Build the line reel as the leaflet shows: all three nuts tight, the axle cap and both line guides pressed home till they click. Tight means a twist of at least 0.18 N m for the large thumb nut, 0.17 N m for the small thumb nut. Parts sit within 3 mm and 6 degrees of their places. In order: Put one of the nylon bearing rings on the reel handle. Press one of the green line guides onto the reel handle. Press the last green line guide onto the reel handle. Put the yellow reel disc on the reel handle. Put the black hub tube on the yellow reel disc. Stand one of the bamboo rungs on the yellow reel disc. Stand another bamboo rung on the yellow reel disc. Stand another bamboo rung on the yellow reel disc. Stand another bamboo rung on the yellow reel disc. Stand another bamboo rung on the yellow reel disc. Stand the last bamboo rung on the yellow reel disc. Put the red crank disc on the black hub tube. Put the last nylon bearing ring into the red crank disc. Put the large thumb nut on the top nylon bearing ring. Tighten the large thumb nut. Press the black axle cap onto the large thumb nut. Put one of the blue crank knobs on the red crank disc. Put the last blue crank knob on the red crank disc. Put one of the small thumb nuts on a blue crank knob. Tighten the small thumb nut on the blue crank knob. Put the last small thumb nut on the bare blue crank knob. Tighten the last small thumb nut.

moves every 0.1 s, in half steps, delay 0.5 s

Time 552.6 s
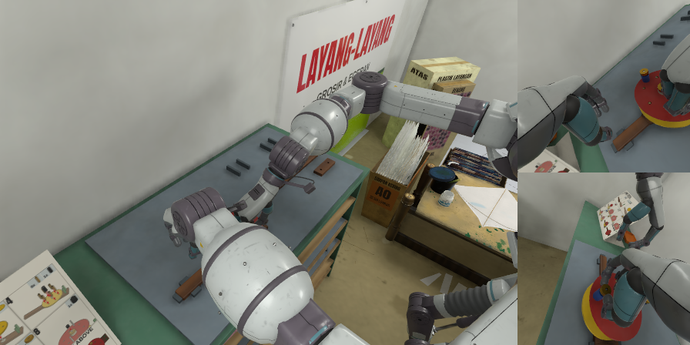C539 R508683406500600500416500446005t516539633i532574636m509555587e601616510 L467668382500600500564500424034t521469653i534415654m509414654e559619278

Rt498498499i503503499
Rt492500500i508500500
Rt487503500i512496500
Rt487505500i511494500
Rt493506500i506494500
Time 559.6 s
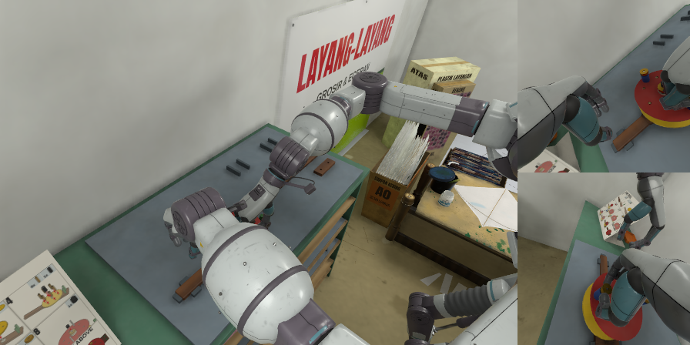C539 R509683406500600500416500446007t524538633i527576635m509554584e601616510 L467668382500600500564500424034t521469653i534415654m509414654e559619278

R500498500500524502500t503516493i499485492
R500500502502524502500t504514494i500486493
R500500502502524500500t506517493i502485492
R500500502500524500500t506519492i502483491
R500500502500518500500t507520491i503482490
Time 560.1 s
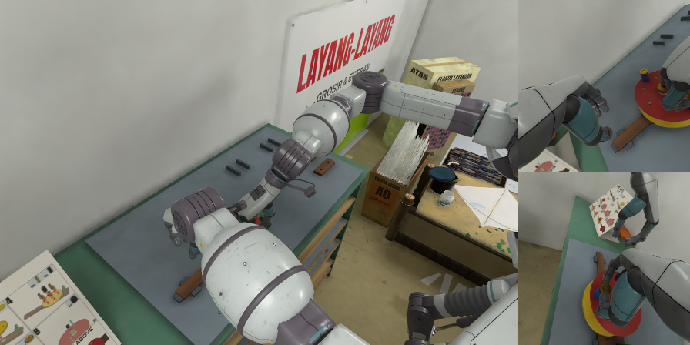C539 R509683406500600499410500456006t523539633i530575635m509555579e601616510 L467668382500600500564499424034t521469653i534415654m509414654e559619278

hold
hold
R500500502500504500500
R500500502500510500500e495492495
R500500502500514500500
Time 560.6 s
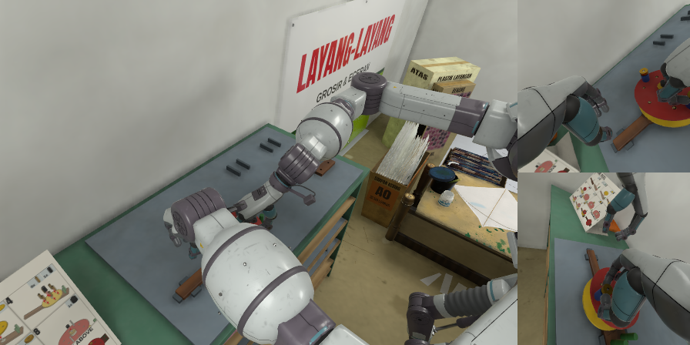C539 R509683406500600499403499476008t520538633i526576635m509556578e600616508 L467668382500600500564500424034t521469653i534415654m509414654e559619278

hold
hold
hold
hold
R499498496502510498500
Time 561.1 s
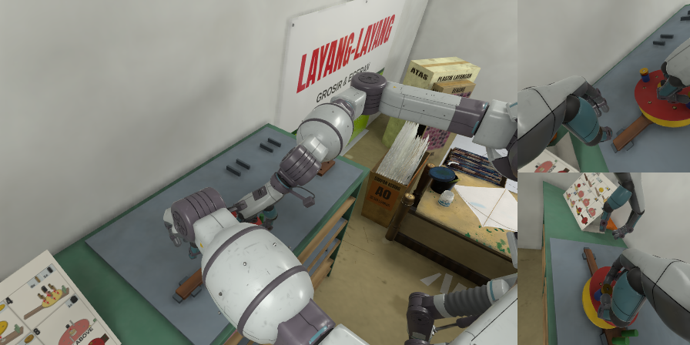C539 R509683406499600499402499481008t521538633i526576635m509556578e600616508 L467668382500600500564499424034t521469653i534415654m509414654e559619278

R500498498502518498500
R502498498500522500500
R502498498500522500500
hold
Rt507520490i503483491
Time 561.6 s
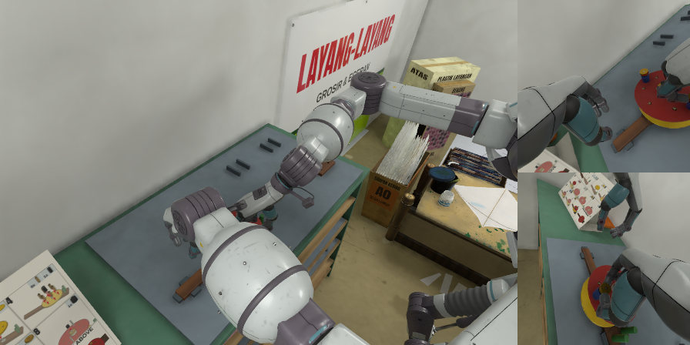C539 R509683407499600499401499484007t523538633i527575635m509556578e599616508 L467668382500600500564499424034t521469653i534415654m509414654e559619278

hold
R499498496500502500500
hold
hold
R500500500
